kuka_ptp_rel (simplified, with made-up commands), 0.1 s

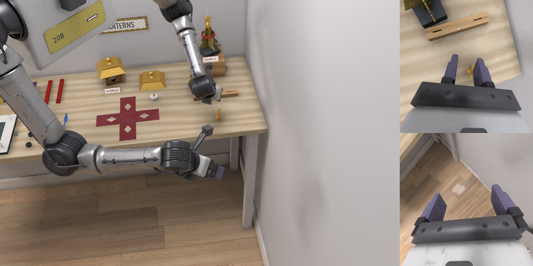R joints 22 1 -26 84 41 -85 110, 504 16 297, 3 58 -81, 99 12 12, 94. L joints -9 46 -40 91 8 -90 -31, 207 463 114, -19 61 -77, 96 29 0, 34. Torso joints 689. Base. Camera 1012 -600 1263, -45 54 -72, 79 61 -4

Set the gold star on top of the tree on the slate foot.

L: PTP_REL {A1 1.26, A2 -1.26, A3 -0.34, A4 -1.63, A5 -0.37, A6 0.01, A7 -0.48}
L: GRIP(28.2)
